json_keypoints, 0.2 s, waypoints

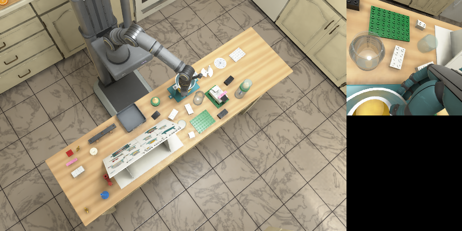R 512 170 108, -40 35 -85, 62 -58 -53, 18, tips 13 24 105, 17 54 105, 3 55 105. Base. Camera 924 -331 1500, -22 24 -95, 59 80 7
{"arm": {"points": [559.4, 128.0, 209.9, 500.0, 181.3, 118.2, 523.6, 159.1, 98.0], "thumb": [12.9, 23.7, 104.5], "index": [17.5, 54.3, 105.2], "middle": [3.3, 54.7, 105.2]}, "base": [0.0, 0.0, 0.000]}

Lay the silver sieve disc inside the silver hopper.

{"arm": {"points": [564.4, 123.7, 243.4, 504.9, 177.0, 151.8, 528.6, 154.7, 131.5], "thumb": [13.0, 23.5, 104.6], "index": [17.5, 54.2, 105.2], "middle": [2.6, 55.1, 105.1]}, "base": [0.1, 0.0, 0.000]}
